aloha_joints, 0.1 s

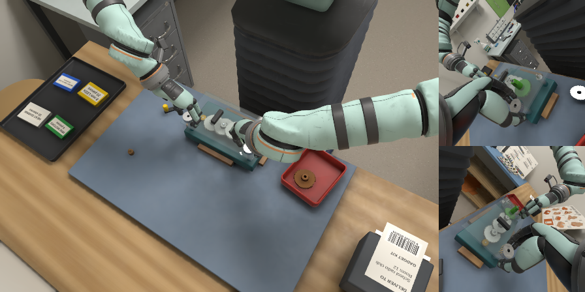R joints 76 53 -90 101 114 -40 -27, 431 -81 918, 0 -1 -100, 5 100 -1, 32, tips 13 17 105, 17 61 105, 3 61 105. L joints 69 49 -79 92 130 -62 -48, 430 89 918, 0 0 -100, 29 96 0, 31, tips 13 -17 105, 18 -61 105, 3 -61 106. Torso joints 312. Base. Camera 734 285 1558, -37 -34 -86, -55 83 -10
[1.213, 0.862, -1.382, 1.610, 2.269, -1.085, -0.842, 0.39, 0.013, -0.017, 0.105, 0.018, -0.061, 0.105, 0.003, -0.061, 0.106, 1.322, 0.927, -1.571, 1.761, 1.992, -0.705, -0.463, 0.39, 0.013, 0.017, 0.105, 0.017, 0.061, 0.105, 0.003, 0.061, 0.105, 0.312, 0.000, 0.000, 0.000]

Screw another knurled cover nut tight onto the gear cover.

[1.239, 0.954, -1.471, 1.777, 1.946, -0.763, -0.417, 0.39, 0.014, -0.017, 0.105, 0.018, -0.062, 0.105, 0.003, -0.061, 0.105, 1.262, 0.839, -1.440, 1.589, 2.316, -1.063, -0.885, 0.40, 0.013, 0.017, 0.105, 0.017, 0.061, 0.105, 0.003, 0.062, 0.105, 0.312, 0.000, 0.000, 0.000]
